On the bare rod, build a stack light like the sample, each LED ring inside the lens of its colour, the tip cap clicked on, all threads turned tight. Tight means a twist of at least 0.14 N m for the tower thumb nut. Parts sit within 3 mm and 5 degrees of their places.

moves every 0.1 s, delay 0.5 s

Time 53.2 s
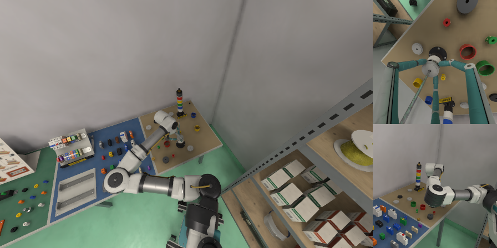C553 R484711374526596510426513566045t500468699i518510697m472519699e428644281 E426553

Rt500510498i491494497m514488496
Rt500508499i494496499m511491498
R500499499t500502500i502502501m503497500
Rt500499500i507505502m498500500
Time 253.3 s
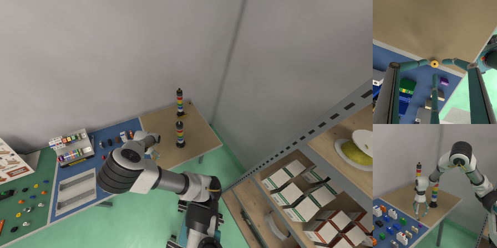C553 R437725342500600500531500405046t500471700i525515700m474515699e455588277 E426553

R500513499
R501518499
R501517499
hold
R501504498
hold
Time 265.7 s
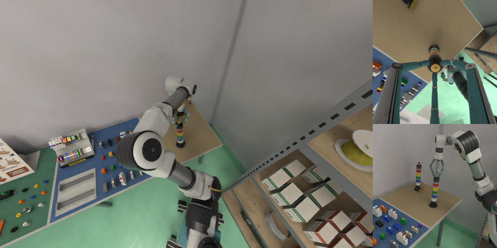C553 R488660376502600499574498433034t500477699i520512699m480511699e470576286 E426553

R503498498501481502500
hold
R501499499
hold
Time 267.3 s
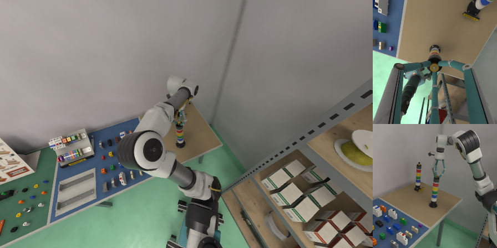C553 R488660376500600500598500520023t500481700i516509699m485509700e470576286 E426553

R501499499500566499500
R501499499500566499500t500507498i491494497m509494497
R501499499500566499500
R501499499500566500500
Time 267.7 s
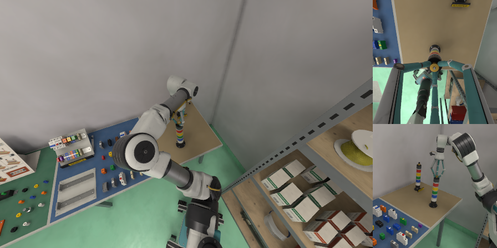C553 R488660376499600500598501479021t500482699i514508699m485509699e461583287 E426553

R501499499500567500500t500508498i489494496m510492496e480533519
R501499499500567500500t500509498i488493496m511491496
R501499499500566500500t500509497i487492495m512490495e486529518
R501499499500566500500e491520513
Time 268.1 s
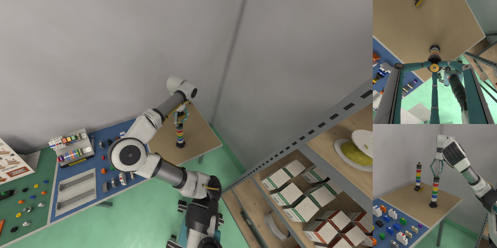C553 R489660376500600500555500416021t500483699i514508699m485509699e450595291 E426553

R501499499500566500500e498507508
R501499499500567500500e502498503
R501499499500567500500e500502504
R501499499500567500500e500502504
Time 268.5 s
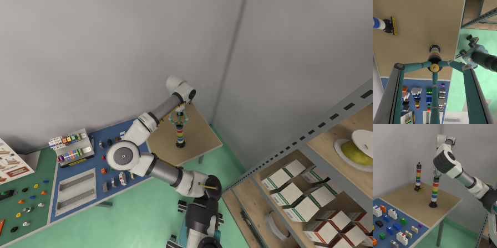C553 R488660376500600500478500402020t500483699i514508699m485509699e444606297 E426553

R501499500500566500500e500502504
R502499499500566500500e501500504
R502499499500566500500e501500503
R502499499500567500500i485493495m510490496e502498503
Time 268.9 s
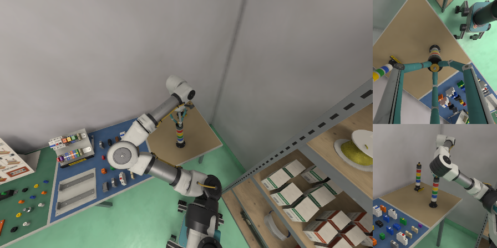C553 R488660376500600500415500448020t500483698i514508699m486509699e443608298 E426553

R502499499500567500500e500502504
R502499499500566500500e500502504
R502499499500564500500e501500503
R502499499500555500500e501499502
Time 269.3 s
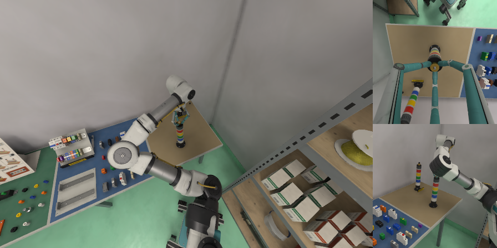C553 R488660376500600500403500524020t500483698i515508699m486509699e443608298 E426553

R502499498500543500500e501499502
R502499498500526500500
hold
R502499498500504500500
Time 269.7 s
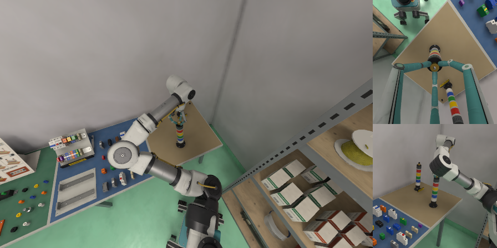C553 R489660376500600500458500591020t500482698i514508699m486508699e443608298 E426553

Ri487492495m511492496
hold
Rt500507498i490494496m508494497
R502499498500498500500t500502499i496498499m503498499
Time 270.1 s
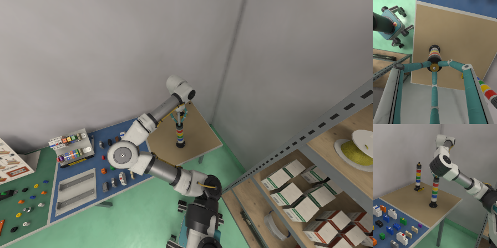C553 R488661376500600500496500600020t500482698i514508699m486508699e443608298 E426553

R502499498500496500500t500499500i500501500m499500500
R502499498500491500500t500499500i501501500
R501499498500483500500t500498500i501501500m498501500e505491498
R501499499500467500500t500498500i501501500m497501500
R500498499500450500500t500498500i501501500e515474491
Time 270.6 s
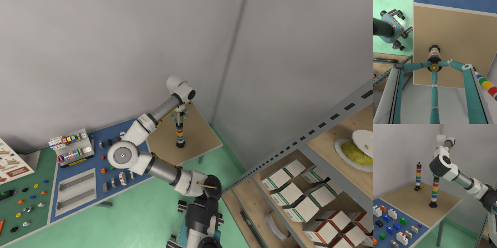C553 R489661376500600500497500600021t500482698i514508699m486508699e443608298 E426553

R501498498500440500500m498501500
R501498498500436500500e522467487
R501498498500435500500i502501500m499501500
R500498499501434500500m499501500e526467489
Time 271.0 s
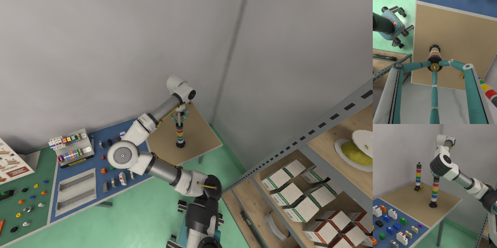C553 R489661376500600500478500598026t500480699i517510700m483509699e445605296 E426553

R500498499501434500500t500499501i502501500
R500498498500435500500m499501501e530469492
R501498498500435500500t500499501
R500498499500435500500t500499500e536470496
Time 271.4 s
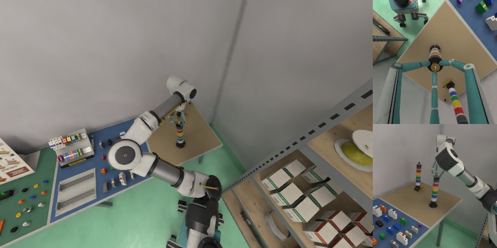C553 R489661376500600499418501557029t500479699i518511700m481510699e452594291 E426553

R501499499500435501500e528477498
R501499498500435501500e520485500
R501499498500435500500e508495502
R500499499501435500500e500501503
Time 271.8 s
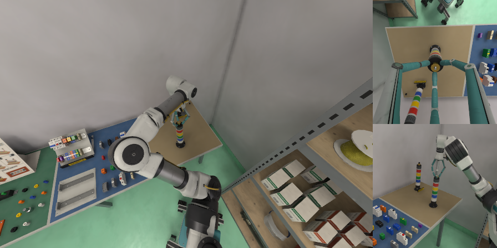C553 R488661376501600499400501492032t500478699i520512700m480511699e461583287 E426553

R500498499501435500500e499501504
R501498498500435501500e499501504
R501498498500434500500e499501505
R501499498500434500500e500501505
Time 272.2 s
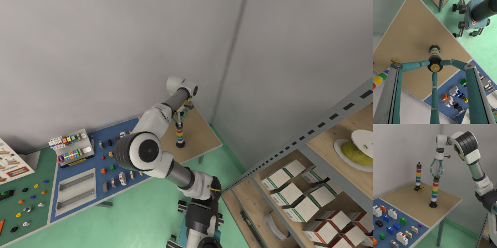C553 R488661376500600500435500424033t500477699i520512700m480511700e469576286 E426553

R501499499500434500500e499501505
R501499498500435501500e502499505
R501499499500435501500e501500505
R501499499500435501500e499501505
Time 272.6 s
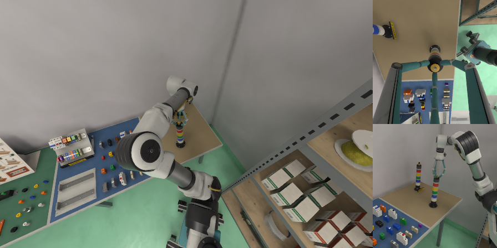C553 R488660376500600500508500400033t500477699i520512700m480511700e469576285 E426553

R501499499500434500500e499501505
R501498499500437500500e498502504
R501498498501450500500e502500504
R501498498501466500500
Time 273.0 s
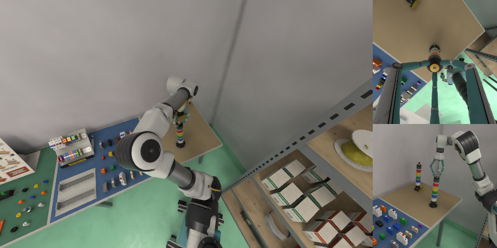C553 R488661376500600500576500435033t500477699i520512700m480511700e470576286 E426553

R500498498500482500500
R501499498500492500500
R501499499
hold
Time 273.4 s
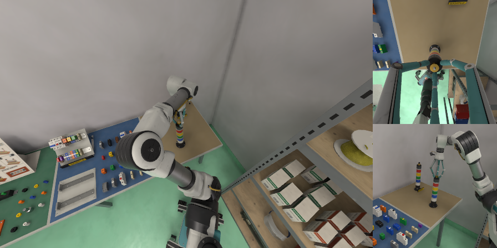C553 R488661376500600500600500506033t500477699i520512700m480511700e469576286 E426553

hold
R501498499500501500500t500503500i497498500m503498500
R501499499500502500500t500505500i496497500m505497500
R501499499500504500500i496497500m505497500
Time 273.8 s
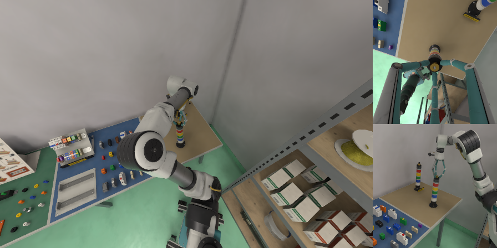C553 R488660376500600500596500529033t500477699i520512700m480511700e471575285 E426553

R501499498500505500500t500505500i495497500m505498500
R501499498500509500500t500502499i498499499m503499499
R501499498500514500500t500506498i494496497m508496497
R501499499500524500500t500507497i491495496m509494496
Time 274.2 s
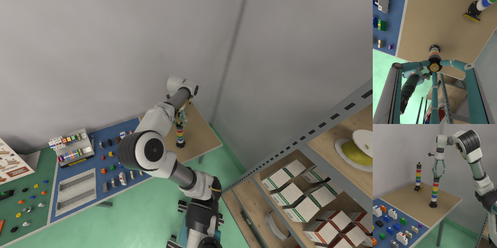C553 R488660376500600500596500528026t500480699i517510700m483509700e471575285 E426553

R501498499500534500500m509493496
R501498499501547500500t500507498i491497497
R500498499501557500500i491497497
R501498499501564500500t500509498i489496497m510492496
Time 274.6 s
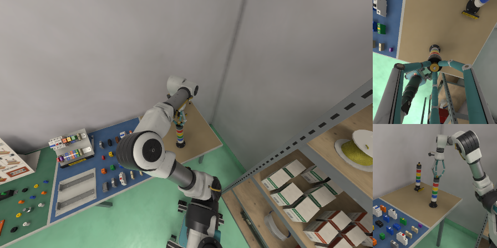C553 R489660376500600500598500519022t500482699i515508699m485509700e469576286 E426553

R501498499500566500500t500510497i488494496m512491495
R501499499500566500500m513490495
R501499499500566500500e474534517
R501499499500566500500
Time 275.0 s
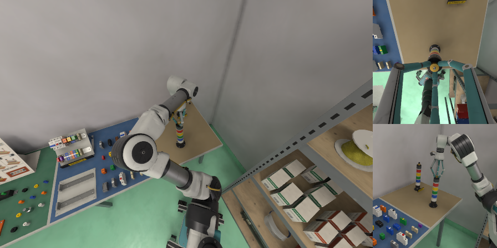C553 R489660376500600500595500469021t500482699i514508699m486509699e461583287 E426553

R501498499500567500500
R501499499500567500500
R501499499500566500500e485531519
R501499499500566500500e492518512
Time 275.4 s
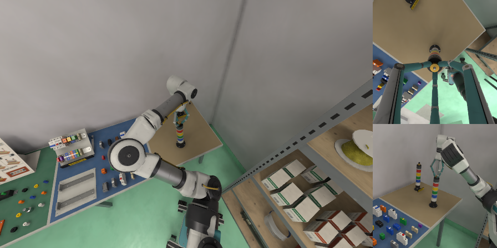C553 R489661376500600500545500410020t500483699i514508699m486509699e451595291 E426553

R502498499500566500500e499505507
R502498499500567500500e499504505
R502499499500567500500e500503506
R502499499500567500500i487493496m512489495e501500504
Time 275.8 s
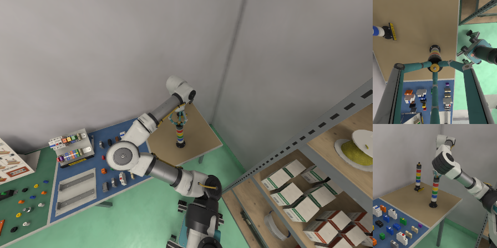C553 R489661376500600501467501406020t500483698i514508699m486509699e443607297 E426553

R502498499500566500500e502498503
R502498499500566500500e502498503
R502499499500566500500e501500504
R502499499500567500500i486493495m511488495e501500504
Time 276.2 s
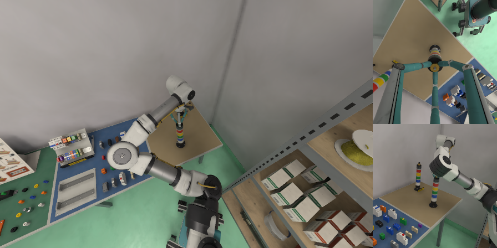C553 R489661376501600500409501458020t500483698i514508699m486509699e443609298 E426553

R502499499500567500500e500502504
R502499499500567500500e500502504
R502499499500565500500e502497501
R502498498500555500500e501499502
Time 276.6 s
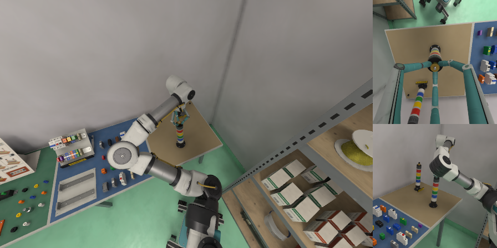C553 R489661376501600500406501535020t500483698i515508699m487509699e443608298 E426553

R502498498500543500500i486495495m510490495
R502499498500526500500
hold
hold
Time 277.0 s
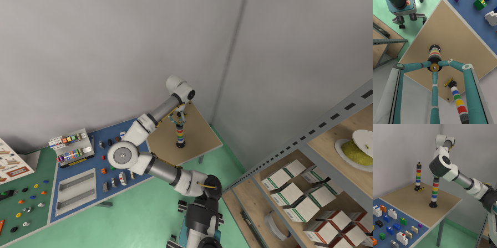C553 R489661376500600500468500595020t500482699i515507699m486508699e443608298 E426553

hold
R502499498500499500500t500507498i490496497m508492497
R502498498500497500500t500502499i497499499m503497499
R502498498500491500500t500499500i501500500m499500500
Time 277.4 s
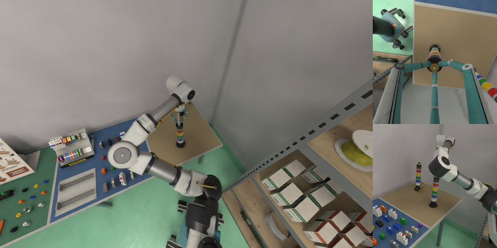C553 R489661376500600500498500600020t500483699i514508699m486508699e442610299 E426553

R501499498500482500500t500499500i501501500m499501500
R501499498500466500500t500498500i501501500m498501500e509482494
R501499498500450500500t500498500i501501500m498501500
R501498498500439500500t500497500i502500500m498501500e518468487
R501498498500435500500t500499500
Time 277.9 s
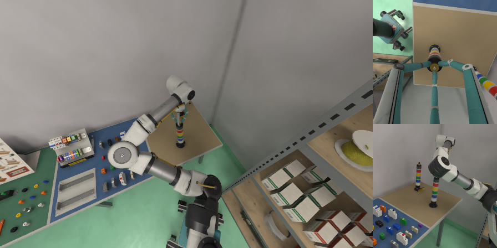C553 R489661376500600500495500600023t500481699i516509699m485508699e442609298 E426553

R500498499500434500500e523467488
R500498499500434500500i501501500m498501500
R501498499500434500500t500499500m498502500e527468490
R501498499501434500500t500499501i502501500
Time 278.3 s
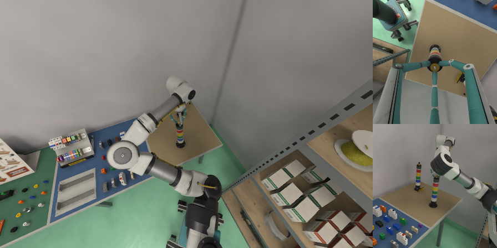C553 R488661376500600500455500589027t500479699i517510699m483509699e446602295 E426553

R500499499501434501500t500499501m499501500e531469492
R500498498500434501500
R501498498500434500500e536470496
R501498498500434500500e526480499
